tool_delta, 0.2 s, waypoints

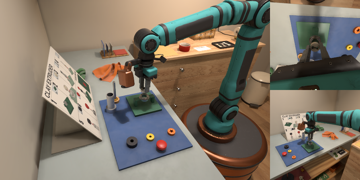R 47 461 666, 0 100 0, 57 0 -82, 30. Camera 578, 0 58 82, 100 -1 0

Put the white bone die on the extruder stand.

R500499504500500500491
